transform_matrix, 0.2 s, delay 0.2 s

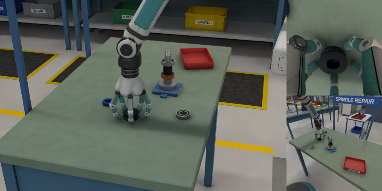R 619 110 15, 0 0 -100, -86 52 0, 70, tips 0 -43 146, 39 -13 146, 26 35 146, -24 34 146, -41 -14 146. Base. Camera 91 1225 724, 35 -81 -46, -92 -39 -2
matrix: -0.516 -0.856 0.002 0.619 -0.856 0.516 0.000 0.110 -0.001 -0.001 -1.000 0.015; gripper: 0.070; thumb: 0.000 -0.043 0.146; index: 0.039 -0.013 0.146; middle: 0.026 0.035 0.146; ring: -0.024 0.034 0.146; little: -0.041 -0.014 0.146
base: 0.000 0.000 0.000

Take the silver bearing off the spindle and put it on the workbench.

matrix: -0.516 -0.856 0.002 0.620 -0.856 0.516 0.001 0.111 -0.002 -0.001 -1.000 0.025; gripper: 0.069; thumb: 0.000 -0.042 0.147; index: 0.040 -0.013 0.146; middle: 0.025 0.035 0.146; ring: -0.025 0.034 0.146; little: -0.040 -0.013 0.147
